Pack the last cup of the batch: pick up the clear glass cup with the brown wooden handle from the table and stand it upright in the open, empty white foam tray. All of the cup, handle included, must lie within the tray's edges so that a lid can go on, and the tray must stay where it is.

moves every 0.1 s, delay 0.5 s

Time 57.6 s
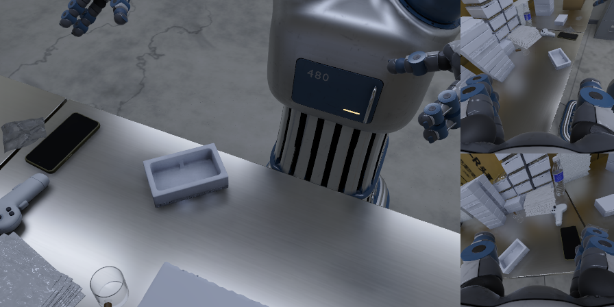C550 R436629443474538411419541541115t500428616i515570617m485570617e468534495 L567614376413547487492511599115t500572616i515429617m485429617e631519413

hold
R501501496501500500500
R502502490502501500500
R504504478504502501500
R507507464506502502500
R509509455508502502500
R509511451509503503500
R510512449509504503500
R510512449510503502500
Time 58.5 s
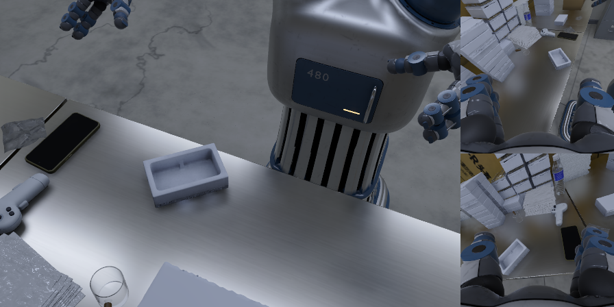C550 R436630440473540412419540543115t500428616i515570617m485570617e468533494 L567614376413547487492511599115t500572616i515429617m485429617e631519413

R510513449510503502500
R510513449509504503500
R509512457508503502500e519503446
R507510469506502501500e533498441
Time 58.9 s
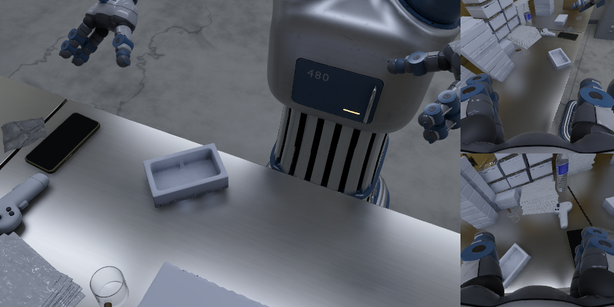C550 R440635419468549419419531550115t500428616i515570617m485570617e468533484 L567614376413547487492511599115t500572616i515429617m485429617e631519413

R505506476505502501500e542498442
R504505478504502502500e545502447
R504506475504502502500e549508448
R505510465507503502500e562518442
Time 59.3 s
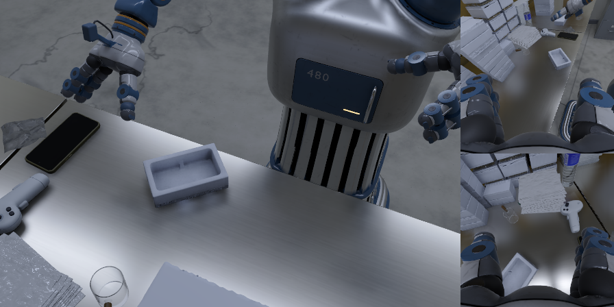C550 R445641397463559428421521558115t500428616i515570617m485570617e470536465 L567614376413547487492511599115t500572616i515429617m485429617e631519413

R507513454509503503500e568528443
R510514448509503503500e560534455
R510515449509504503500e546535467
R509517451509504503500e534537474
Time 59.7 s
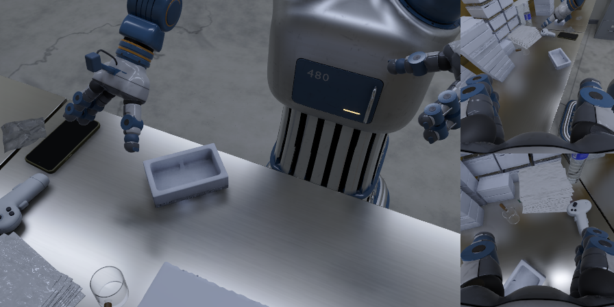C550 R447644385460563433422515561115t500428616i515570617m485570617e486536441 L567614376413547487492511599115t500572616i515429617m485429617e631519413

R509518452509504503500e521537480
R508517457508503503500e506533486
R506514464507502502500e495527491
R504510476505502501500e490519495 L500499501
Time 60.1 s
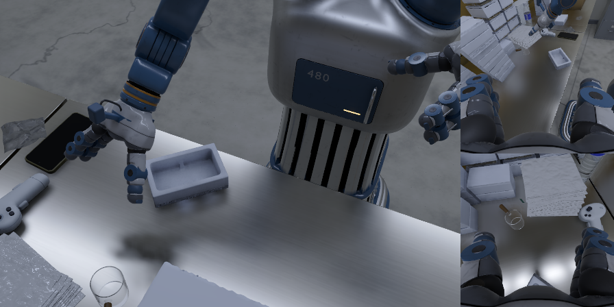C550 R451650365456570444424504565115t500428616i515570617m485570617e512547419 L567614376413547487492511599115t500572616i515429617m485429617e631519413

R502505485
R501502492501501501500
R501502496
hold
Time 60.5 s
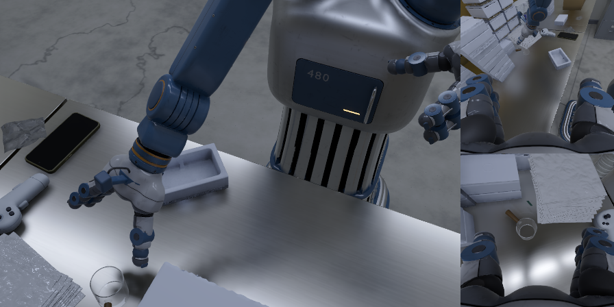C550 R455657344450574455427492568115t500428616i515570617m485570617e521562410 L567614376413547487492511599115t500572616i515429617m485429617e631519413

hold
hold
R500499500
R499500499t500502500i500497500m500497500
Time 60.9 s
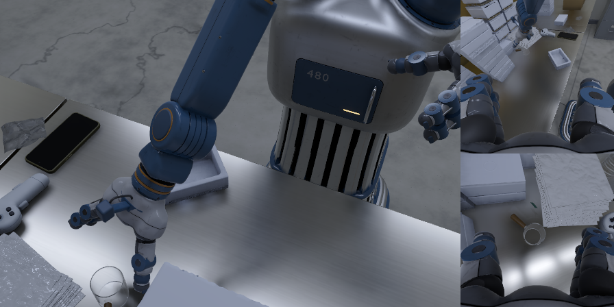C550 R456660338448575459429489569115t500428616i515570617m485570617e518568408 L567614376413547487492511599115t500572616i515429617m485429617e631519413

R497504498t500509500i500491500m500491500
R495509497t500512500i500488500m500488500e488508500
R492518494t500511499i500489499m500489499e482518499
R489525491t500510499i500490499m500490499e482530497
R490530493t500511500i500489500m500489500e486533498
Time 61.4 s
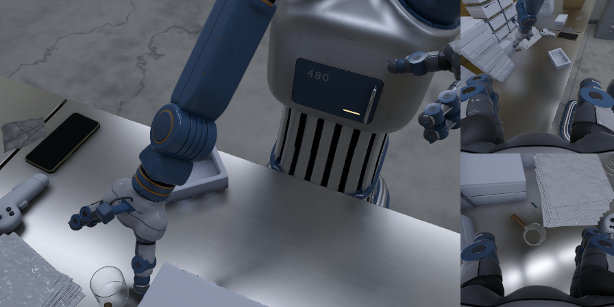C550 R456660338448575459429489569115t500428616i515570617m485570617e518569408 L567614376413547487492511599115t500572616i515429617m485429617e631519413

R493529495t500512500i500488500m500488500e490533498
R497522497t500512500i500488500m500488500e495524500
R499513499t500511500i500488500m500488500e498513501
R500505500t500512500i500488500m500488500e500506500
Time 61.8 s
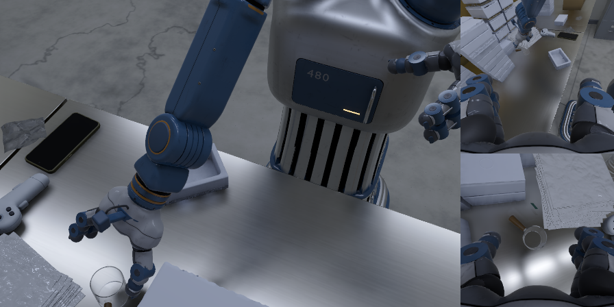C550 R454664336448575459429488569097t500439616i515559618m485559618e513573408 L567614376413547487492511599115t500572616i515429617m485429617e631519413

Re501501500 Le500500500
Rt500504499i500497499m500497499
R500498500t500502500i500498500m500498500
Rt500502500i500498500m500498500
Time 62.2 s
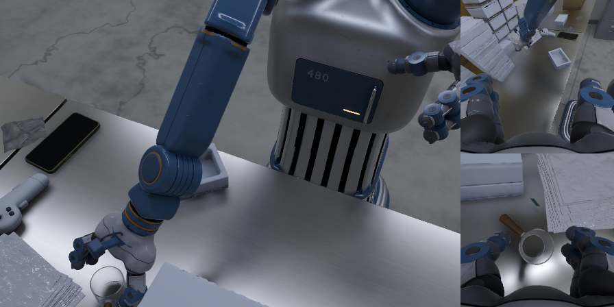C550 R450677333448575460429488570072t500452616i515546617m485546617e508587407 L567614376413547487492511599115t500572616i515429617m485429617e631519413

Rt500507498i500494499m500494499
Rt500512496i500491497m500490497
Rt500513496i500490497m500488497
R500498500t500512497i500492498m501487497
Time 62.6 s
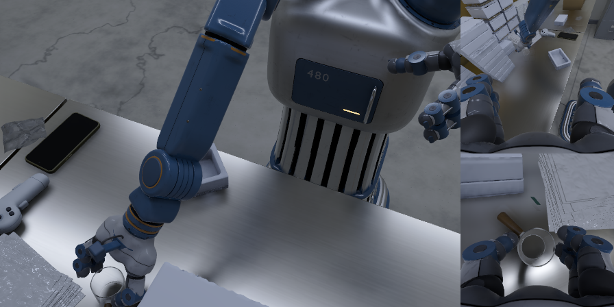C550 R450678333448575459429489569052t500462616i515536617m485536617e508588407 L567614376413547487492511599115t500572616i515429617m485429617e631519413

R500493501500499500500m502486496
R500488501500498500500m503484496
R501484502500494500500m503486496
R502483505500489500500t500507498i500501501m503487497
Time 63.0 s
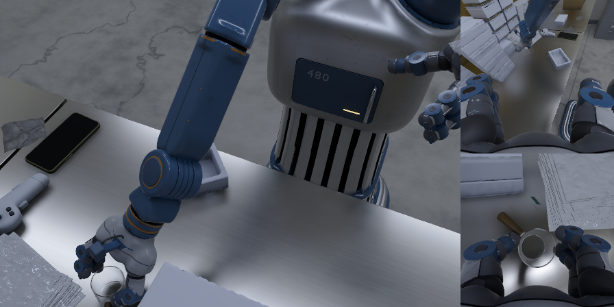C550 R450678333448575459429488569046t500465615i515532616m484536617e508588407 L567614376413547487492511599115t500572616i515429617m485429617e631519413

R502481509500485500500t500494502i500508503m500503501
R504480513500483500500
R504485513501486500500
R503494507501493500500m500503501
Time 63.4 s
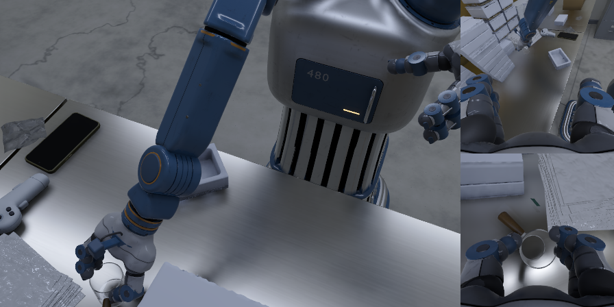C550 R450675333449575459428489568040t500468615i515524614m483537618e508585408 L567614376413547487492511599115t500572616i515429617m485429617e631519413

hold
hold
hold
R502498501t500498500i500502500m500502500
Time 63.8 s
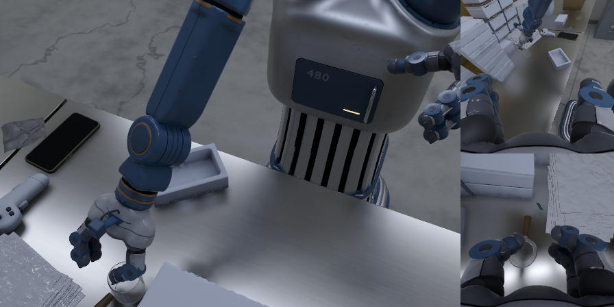C550 R451667337459575449415488552036t500470615i515529617m485529616e509573409 L567614376413547487492511599115t500572616i515429617m485429617e631519413

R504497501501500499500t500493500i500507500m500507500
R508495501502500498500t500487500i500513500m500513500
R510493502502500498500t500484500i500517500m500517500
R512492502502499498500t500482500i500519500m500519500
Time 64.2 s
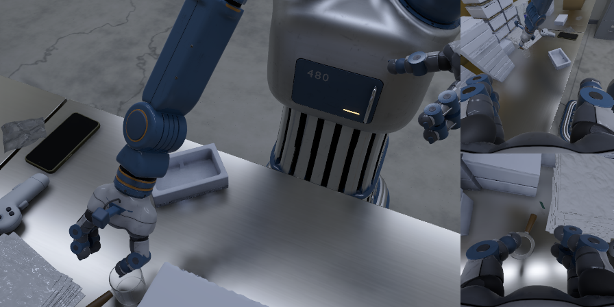C550 R452666339462576447412488546042t500467616i515532617m485532617e509570410 L567614376413547487492511599115t500572616i515429617m485429617e631519413

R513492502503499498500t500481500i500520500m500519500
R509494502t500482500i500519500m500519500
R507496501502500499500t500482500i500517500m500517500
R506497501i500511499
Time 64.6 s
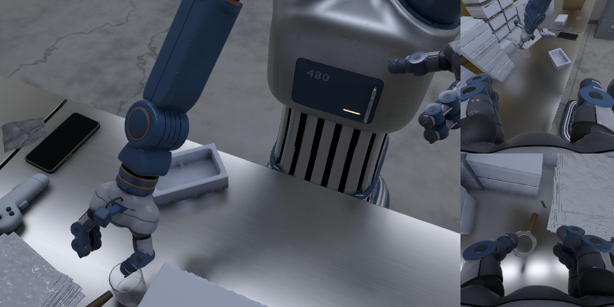C550 R454665339463577448412489546053t500461616i515537617m485537617e508568411 L567614376413547487492511599115t500572616i515429617m485429617e631519413

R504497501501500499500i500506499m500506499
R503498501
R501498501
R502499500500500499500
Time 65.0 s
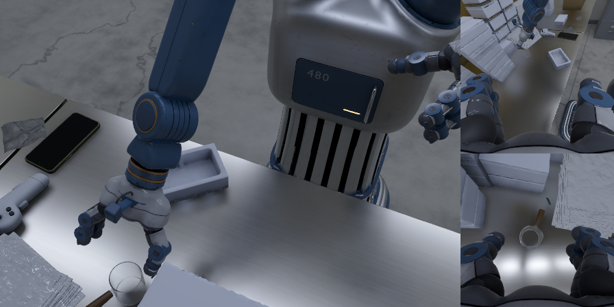C550 R459661340465579450411489545096t500440616i515559618m485559618e506563413 L567614376413547487492511599115t500572616i515429617m485429617e631519413

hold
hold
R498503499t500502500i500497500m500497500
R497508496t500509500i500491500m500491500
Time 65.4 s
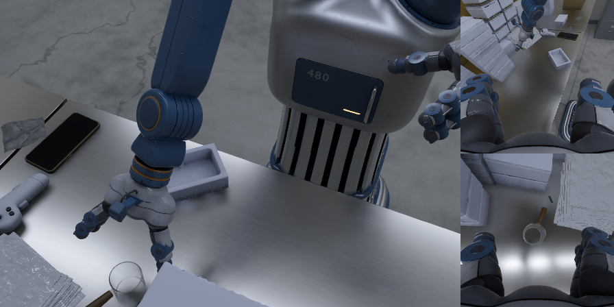C550 R460660340466581452411489545115t500428616i515570618m485570618e504561414 L567614376413547487492511599115t500572616i515429617m485429617e631519413

R495518493t500512500i500488500m500488500
R494526492t500511500i500489500m500489500
R495529493t500511499i500490499m500489499
R497528495t500511500i500490500m500489500
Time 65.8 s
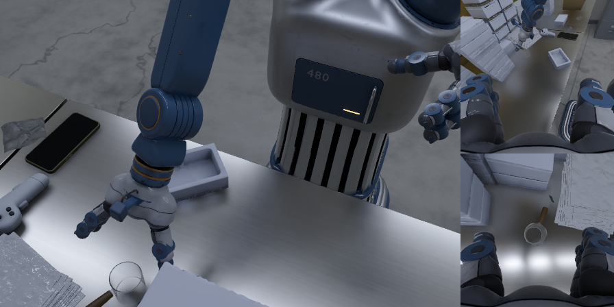C550 R461660340467581452411490545115t500428616i515571617m485570617e503561415 L567614376413547487492511599115t500572616i515429617m485429617e631519413

R499521497t500511500i500489500m500488500
R499512499t500512500i500488500m500488500
R500505500t500511500i500489500m500488500
Rt500511500i500488500m500488500
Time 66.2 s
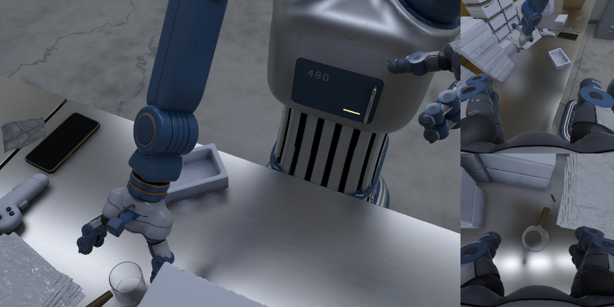C550 R459668337467581452411490545098t500439616i515559618m485559618e500569413 L567614376413547487492511599115t500572616i515429617m485429617e631519413

Rt500512500i500488500m500489500
Rt500503499i500498499m500498499
Rt500507498i500494499m500494499
Rt500501500i500496500m500499500
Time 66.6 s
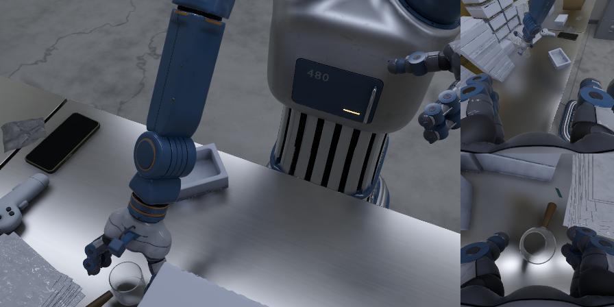C550 R458677336467581452411490545073t500451616i515548618m485546617e499578411 L567614376413547487492511599115t500572616i515429617m485429617e631519413

Rt500505499i500496499m500496499
Rt500509498i500494498m500492498
R500499500t500513496i500491497m500489497
R500494501m501489497
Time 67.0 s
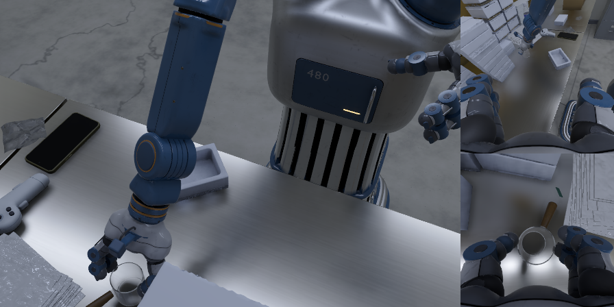C550 R458678336467581452411490545051t500463616i515536618m485536617e499579411 L567614376413547487492511599115t500572616i515429617m485429617e631519413

R501487502500501500500t500511497i500494499m502486497
R503477506500503500500
R506471513500505500500t500508498i500499500m503488497
R511471523500506500500t500506499i500501501m503489498
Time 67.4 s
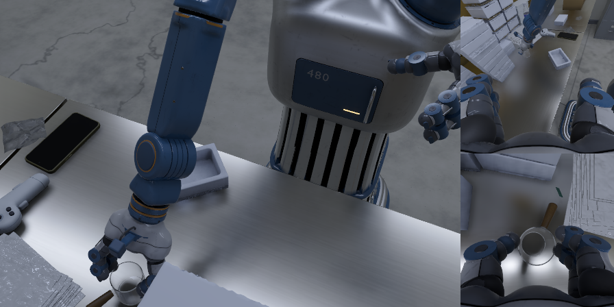C550 R458678336467581452411490545046t500465615i515532616m484535617e499579411 L567614376413547487492511599115t500572616i515429617m485429617e631519413

R515476534501507500500t500503499i500503501m504490498
R518484542501509500500t500502499i500504501m504491498e559477497
R519492545500509501500t500501499i500505501m503493498e561488498
R519497546500508501500t500501500e555496500
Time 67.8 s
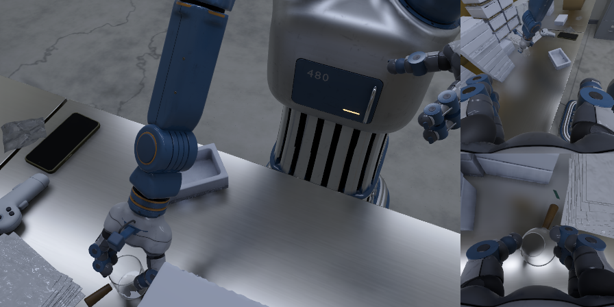C550 R458672337466581452412490547040t500469615i515525615m483537618e500573412 L567614376413547487492511599115t500572616i515429617m485429617e631519413

R518500546500509500500t500503499i500502501m501492498e549500502
R518502546501509500500t500506499i500499500m501490498e546504504
R519502546501508501500t500509497i500496499m501489497e547507506
R520502546500508501500e547513507
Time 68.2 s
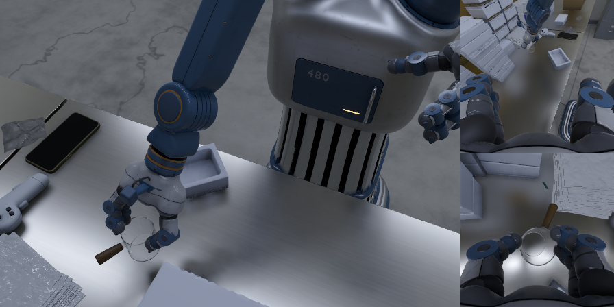C550 R463662348462581456416490554041t500468615i515526615m484537618e521559411 L567614376413547487492511599115t500572616i515429617m485429617e631519413

R519503545500508500500t500508498e548517509
R516504540501507500500t500507499i500500501m502491498e539518509
R513503532501506500500t500506499i500501501m503491498e530515509
R510502522500505500500t500505499i500502501e522512508
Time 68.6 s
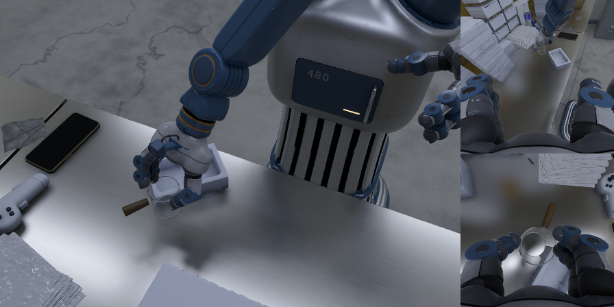C550 R473661371456581462425490566044t500466616i515529616m485535617e544559412 L567614376413547487492511599115t500572616i515429617m485429617e631519413

R506502515500503500500t500504499i500502500m503492498e514509505
R504501509t500502499i500503500m502493498e507504503
R502501505501501500500i500503501m502494499e504501502
Re502500501
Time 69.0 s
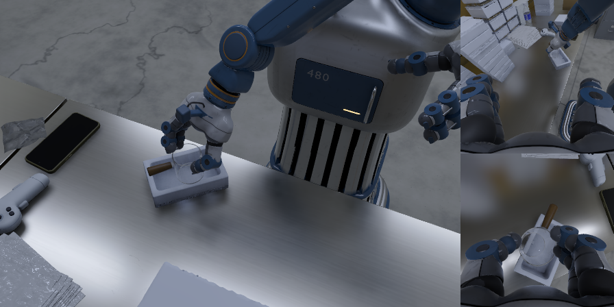C550 R480662388451581466433490573041t500467615i515526615m484536617e564566416 L567614376413547487492511599115t500572616i515429617m485429617e631519413

Rt500505499i500501500m502492498
Rt500506499i500498499m501491498
hold
R500501501
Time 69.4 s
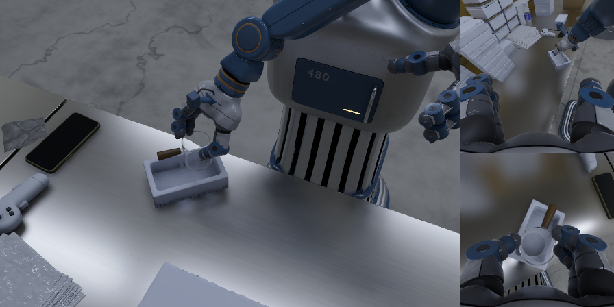C550 R484663397449581469437490577043t500466616i515528616m485536618e571570418 L567614376413547487492511599115t500572616i515429617m485429617e631519413

R500505501499500501500
R499510501498501502500t500505499m502492498e511524501
R499515501498501503500t500504499i500501500e513532502
R500518501499501502500m502493498e510531502
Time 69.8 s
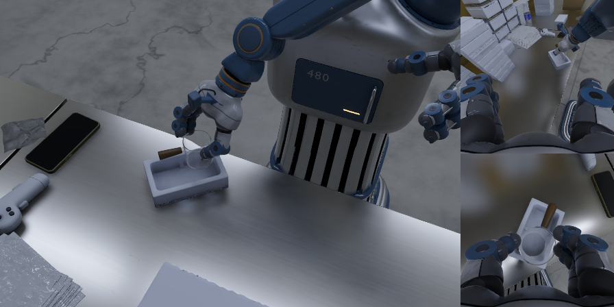C550 R484664398449581470438489578044t500466616i515530617m485536618e571570418 L567614376413547487492511599115t500572616i515429617m485429617e631519413

R501518500t500503499e505525501
R500516500e502519500
R500513500t500504499m502492498e500512499
R500509500t500506498i500499500
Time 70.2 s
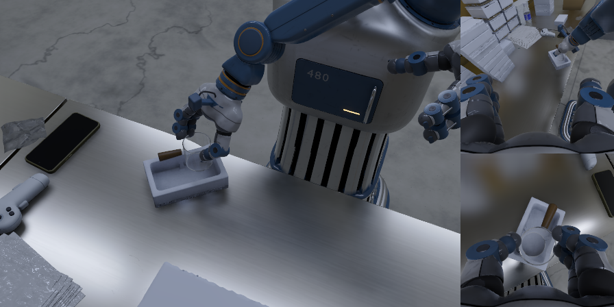C550 R484666398448580470438490578043t500466616i515528616m485536618e574575419 L567614376413547487492511599115t500572616i515429617m485429617e631519413

R500504501m502491498
Rt500507498
hold
Rt500506499
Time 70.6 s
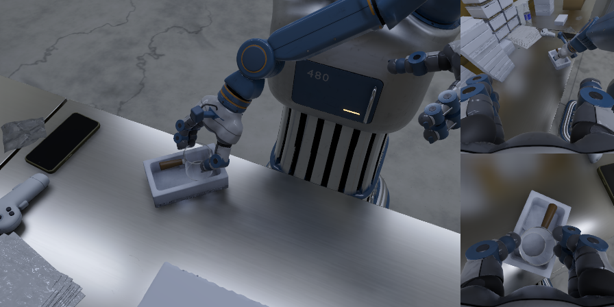C550 R484674398446579469439489579044t500466616i515529616m485535617e577587419 L567614376413547487492511599115t500572616i515429617m485429617e631520413

R500500500t500504499m501493498
Rt500501500m500497500
R500501500t500499500i500501500m500501500
Rt500499500i500502500
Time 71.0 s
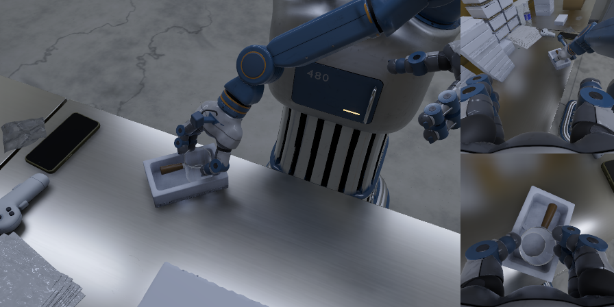C550 R484676398446579469439489579043t500466616i515528616m485536618e576589419 L567614376413547487492511599115t500572616i515429617m485429617e631519413

Rt500498500i500503500m500502500
Rt500498500i500503500m500502500
Rt500494500i500508501m500506500
Rt500489500i500514501m500510500
R500498500t500485500i500519501m500515500
R501492501t500486500i500517501
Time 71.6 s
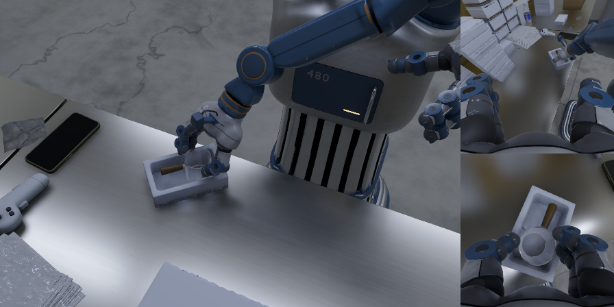C550 R484677398446579469439489579046t500465616i515529616m485537618e576589419 L567614376413547487492511599115t500572616i515429617m485429617e631519413

R502483502m500507499
R507471504
R513461507e515465515
R519459511e521464523
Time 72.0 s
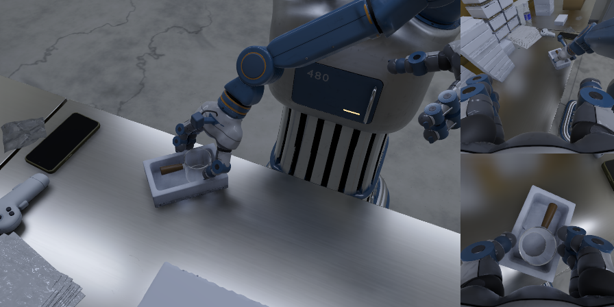C550 R484677398446579469439489579061t500457616i515538617m485544618e576589419 L567614376413547487492511599115t500572616i515429617m485429617e631519413

R522462513e518460526
R517472510e510466521
R510484506e505477513
R504493503
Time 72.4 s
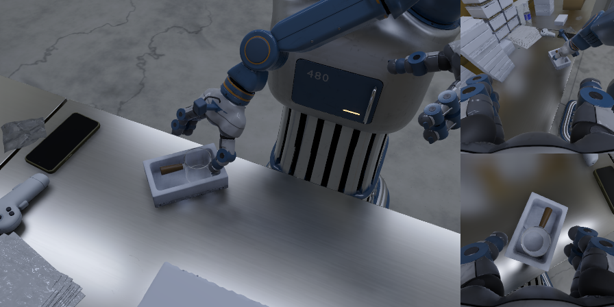C550 R486669399446579469439489579083t500447616i515552618m485552617e578582420 L567614376413547487492511599115t500572616i515429617m485429617e631519413

hold
hold
hold
hold
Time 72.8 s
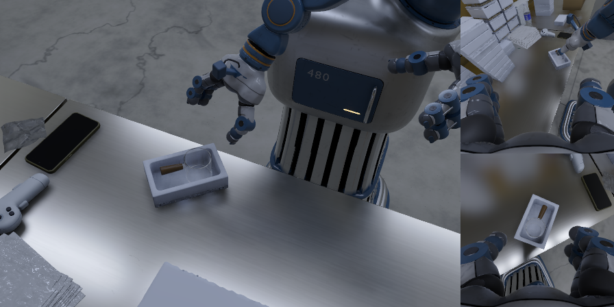C550 R494653404446579469439489579084t500446616i515553618m485553617e585566430 L567614376413547487492511599115t500572616i515429617m485429617e631519413

hold
hold
hold
hold
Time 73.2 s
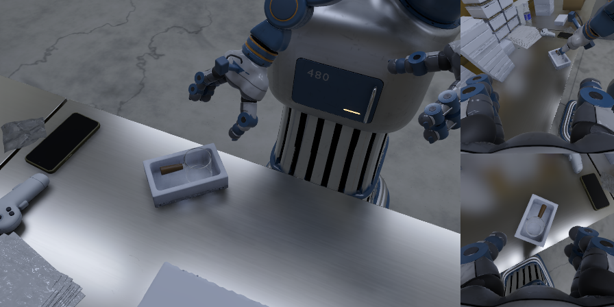C550 R495652405446579469439489579084t500446616i515553618m485553617e585563432 L567614376413547487492511599115t500572616i515429617m485429617e631519413

hold
hold
hold
hold
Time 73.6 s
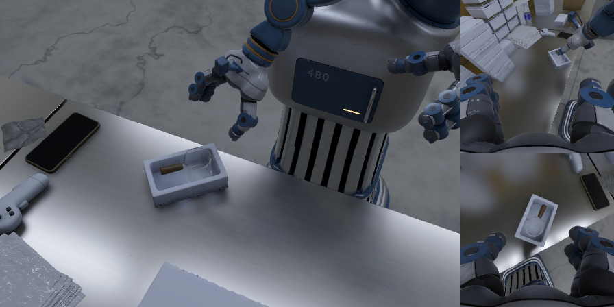C550 R495652404446579469439489579084t500446616i515553618m485553617e585563432 L567614376413547487492511599115t500572616i515429617m485429617e631519413

done
